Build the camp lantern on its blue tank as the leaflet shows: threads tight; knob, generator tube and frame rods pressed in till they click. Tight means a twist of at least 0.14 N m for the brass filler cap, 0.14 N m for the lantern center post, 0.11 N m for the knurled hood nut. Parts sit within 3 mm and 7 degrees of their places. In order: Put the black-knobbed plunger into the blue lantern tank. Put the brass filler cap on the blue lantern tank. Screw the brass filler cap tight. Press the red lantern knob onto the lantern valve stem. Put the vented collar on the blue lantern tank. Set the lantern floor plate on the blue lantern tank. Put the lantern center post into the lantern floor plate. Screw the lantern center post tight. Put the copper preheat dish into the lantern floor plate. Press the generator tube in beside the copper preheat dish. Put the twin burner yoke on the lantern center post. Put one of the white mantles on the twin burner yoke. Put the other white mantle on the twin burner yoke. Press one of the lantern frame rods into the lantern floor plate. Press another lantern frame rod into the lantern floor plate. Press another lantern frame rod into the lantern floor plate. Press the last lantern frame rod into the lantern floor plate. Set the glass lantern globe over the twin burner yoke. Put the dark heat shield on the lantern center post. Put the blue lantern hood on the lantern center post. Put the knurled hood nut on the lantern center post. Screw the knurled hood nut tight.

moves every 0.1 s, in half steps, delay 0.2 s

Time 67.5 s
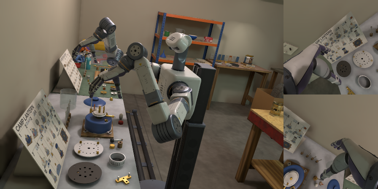C520 R432583587500600500401500486096t515488623i521606624m504606625r487607622l472604602e467587653 L475594493500600500599500514096t515512623i521394624m504394625r487393622l472396602e539610464

hold
Lm500502500
Li498500500m500519499r500511501l500502501
Li496500500m500544485r500542494l502524507
Li495500500m501555462r502564467l506554496
Lm502542456r503552448l507561468
Li498500500m502518468r502524456l504538454
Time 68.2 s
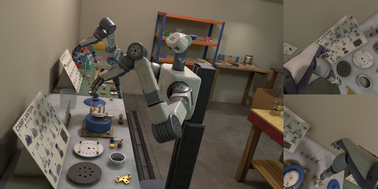C520 R432583587500600500401500486096t515488623i521606624m504606625r487607622l472604602e467587653 L475594493500600500599500514081t515512623i517394624m504438610r488436614l474422609e539610464

Ll502512463
Lm501501494r500500495l500500483
Lm500500496r500499495l501500495
Rm500498500 Lr500499496
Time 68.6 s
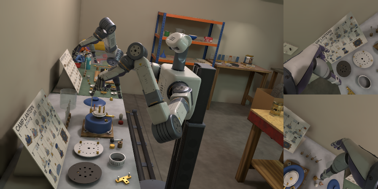C520 R432583587500600500401500486096t515488623i521606624m504606625r487607622l472604602e467587653 L475594493500600500599500514072t515512623i516395624m506456578r490460570l478461562e539610464

Ri498500500m500481499r500489501l500498501 Ll500500499
Ri496500500m500456485r500458494l502476507 Lr500500499l500500499
Ri495500500m502444462r502436467l506446496
Rm502458456r503448447l507439468
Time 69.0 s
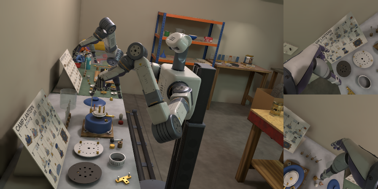C520 R432583586500600500401500486092t515488623i519606624m504585623r487591622l472598605e467587653 L475594493500600500599500514072t515512623i516395624m506456575r490460567l478461560e539610464

Ri498500500m502482468r502476456l504462454
Rl502488463
Rm500499494l500500483
Rm500500496r500501495l501500495
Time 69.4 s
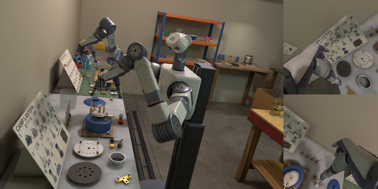C520 R432583587500600500401500486072t515488623i516605624m506544579r490539571l478539565e467587653 L475594493500600500599500514072t515512623i516395624m506456575r490460566l479461560e539610464

R500498500r500501496 L500498500
R500490500l500500499e500490500 L500490500e500490500
R500478500l500500499e500478500 L500478500e500478500
R500468500e500468500 L500468500e502466501
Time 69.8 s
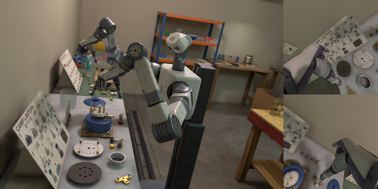C520 R431582586500600500401500486072t515488623i516605624m506544575r490540567l479539560e467586653 L475593493500600500599500514072t515512623i516395624m506456575r490460566l479461560e539609464

R502460501e500460500 L502460501e500460500
R500450500e501452498 L500450500e496454501
R500446500e501450496 L500446500e493452502
R500450500e501452498 L500448500e493452502
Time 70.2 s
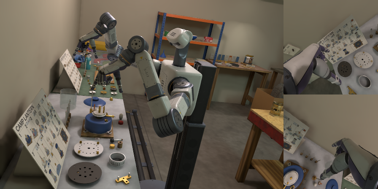C520 R432573587500600500401500486072t515488623i516605624m506544575r490540566l479539560e467578653 L475585493500600500599500514072t515512623i516395624m506456575r490460566l479461560e539601464

R500454500e500454500 L500454500e497454501
R500458500e499456502 L500458500e503456499
R500456500e500456500 L500458500e503456499
R500460500e500458500 L500460500e500458500
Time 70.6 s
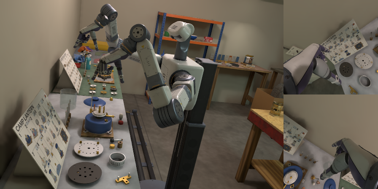C520 R432563586500600500401500486072t515488623i516605624m506544575r490540566l479539560e467568653 L475575492500600500599500514072t515512623i516394624m506456575r490460566l479461560e538591464

R500456500e500458500 L500456500e497458501
R500454500e500454500 L500454500e498454499
R500458500e500458500 L500458500e500456500
R500462500e500460500 L500460500e503460499
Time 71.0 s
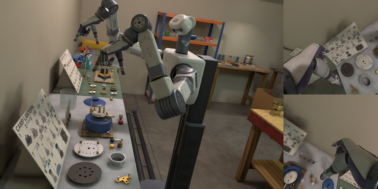C520 R432554586500600500401500486072t515488623i516605624m506544575r490540566l479539560e467559653 L475566492500600500599500514072t515512623i516394624m506456575r490460566l479461560e538582464

R500462500e500462500 L500462500e500462500
R500462500e500462500 L500462500e500462500
R500462500e500462500 L500464500e500462500
R500464500e500464500 L500464500e502464501
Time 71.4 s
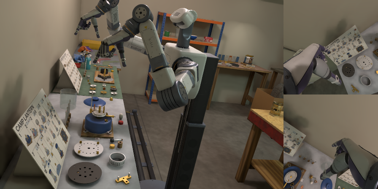C520 R432546586500600500401500486072t515488623i516605624m506544575r490540566l479539560e467551653 L475558492500600500599500514072t515512623i516394624m506456575r490460566l479461560e538574464

R500462500e500462500 L500462500e500462500
R500462500e500462500 L500462500e500462500
R500464500e500462500 L500464500e500462500
R500464500e500464500 L500464500e500464500
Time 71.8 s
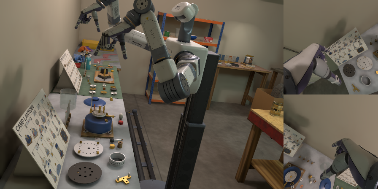C520 R432538586500600500401500486072t515488623i516605624m506544575r490540566l479539560e467543653 L475550492500600500599500514072t515512623i516394624m506456575r490460566l479461560e538566464

R500464500e500464500 L500464500e500464500
R500464500e500464500 L500464500e500464500
R500466500e499466502 L500466500e503464499
R500470500e497468503 L500470500e507466498
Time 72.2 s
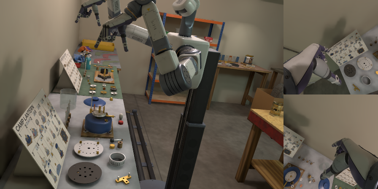C520 R432531586500600500401500486072t515488623i516605624m506544575r490540566l479539560e467536653 L475542492500600500599500514072t515512623i516394624m506456575r490460566l479461560e538559464

R500480500e497478503 L500480500e509474497
L500492500
hold
hold
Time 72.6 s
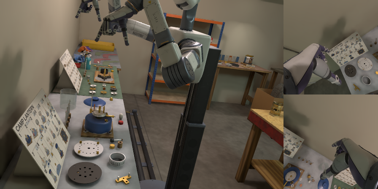C520 R432526587500600500401500486072t515488623i516605624m506544575r490540566l479539560e467531653 L475538493500600500599500514072t515512623i516394624m506456575r490460566l479461560e540553464

hold
hold
hold
B500507501
B500517501
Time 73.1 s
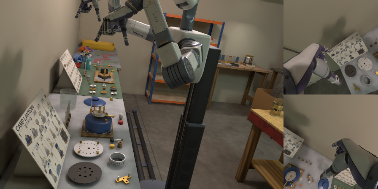C520 R432527586500600500401500486072t515488623i516605624m506544575r490540566l479539560e467531653 L475538493500600500599500514072t515512623i516394624m506456575r490460566l479461560e539553464

B500524502
B500519502
hold
hold
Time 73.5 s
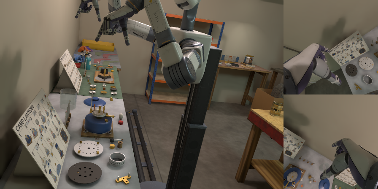C520 R433526580500600500401500485072t515488623i516605624m506544575r490540566l479539560e468531645 L476538486500600500599500515072t515512623i516394624m506456575r490460566l479461560e541553456

hold
hold
hold
hold
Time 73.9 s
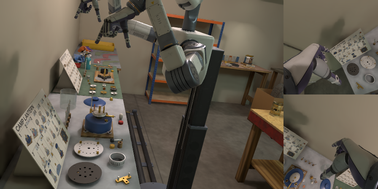C520 R433526579500600500401500485072t515488623i516605624m506544575r490540566l479539560e468531645 L476538485500600500599500515072t515512623i516394624m506456575r490460566l479461560e541553456

hold
hold
hold
hold
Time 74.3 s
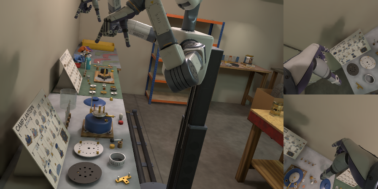C520 R433526577500600500401500485072t515488623i516605624m506544575r490540566l479539560e468531645 L477538483500600500599500515072t515512623i516394624m506456575r490460566l479461560e541553456

R505524516500494500500t500511501i500489501e497508533 L501522515502506501500t500489501i500511501e524504491
R515550524500488500500e498516569 L504550520506512500500e544516487
R524580542500482500500t500513501i500486501e504522609 L506582532510520501500t500487501i500514501e566526486
R529598558500476500500t500512500i500487500e514526629 L506598546512528502500t500488500i500513500e580526487
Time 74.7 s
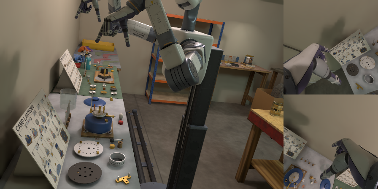C520 R433530580500600500402500483063t515493624i516599625m506544575r490540566l479539560e467533652 L476541486500600501599500512063t515507624i516401625m506456575r490460566l479461560e546555455

R532614570499472497500t500513500i500487500e522550630 L506610557513530500500t500487500i500514500e586520489
R533616572499472497500t500512500i500488500e528570617 L507614561513530498500t500488500i500512500
R533622570499472497500t500510500i500495500 L506620559513532498500t500488500i500512500
R533618566501472498500t500504500i500495500 L505618554515532499500t500489500i500510500
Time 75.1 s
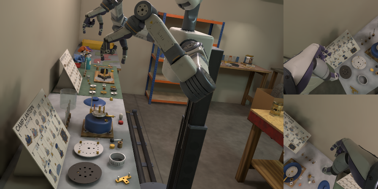C520 R440550592500600500406500466039t515509624i516582625m506544575r490540566l479539560e471542677 L478562496501600509600500493039t515491624i516418625m506456575r490460566l479461560e562559453

R532616563501472498500t500502500e558584597 L506618553515532499500t500491500i500505500
R533618566500472500500t500498500i499500500e571576596 L504620556514532496500t500502500
R532618568500472500500t500507499i500493499m500500498r500500499l500500499 L504620558514532496500t501493498i501511498m500500498r500500499l500500499
R532614570500472500500t500502500i499500500m500500499l501500500 L504616558512530496500t500497500i499502500m500501500r500500499l501500500
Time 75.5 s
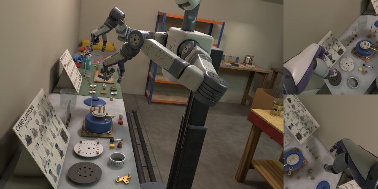C520 R446575605500600500415500448030t515515624i516577625m506544575r490540566l479539560e483559698 L479586508506598518595500470022t515479624i516428625m506456575r490460566l479461560e568564453

R532618568501472498500t500508499i500492499m500500499r500500499l500500499 L504620556513530494500t500489498i500509498m500500499r500500499l500500499
R533616566498474499500t500499500i500503500m500500501r500500501l500500501 L504618556513532494500t499500501i499495501m500500501r500500501l500500501
R532612563498474499500 L504620556511532493500
R530604561500476500500i500504501 L504618556511532493500t500504501
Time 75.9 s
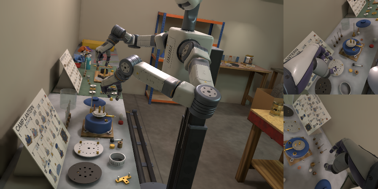C520 R453599619500600500427500432023t515520624i515572625m506544573r490540566l479539559e502566714 L480611520515596525586500450013t515473623i516435624m506456574r490460565l479461559e565581459

R522582547500480500500 L504616558509530492500
R516558535500486500500r500500499 L504620558510532491500
R507530517 L502618558510532491500
L502616556510530491500
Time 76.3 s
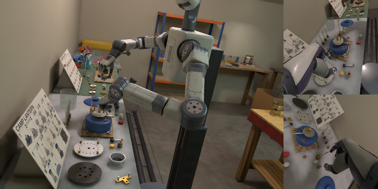C520 R459619631500600500439500421028t515518624i515577626m506544574r490540567l478539560e514565722 L482636533526592527573500431019t515477624i515430625m506456574r490460567l478461560e558597469

L505612554507528492500
R500498500 L504604550505526491500
L501584534504518495500
L499558515501508498500
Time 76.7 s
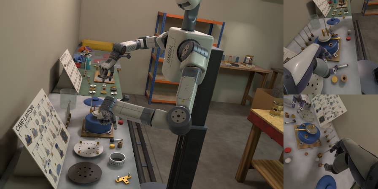C520 R459621632500600500440500420028t515518624i515577626m506544574r490540566l478539560e515565723 L483659544539588526556500417019t515477624i515430625m506456574r490460567l478461560e550609482

L501530503
L502510501
hold
hold
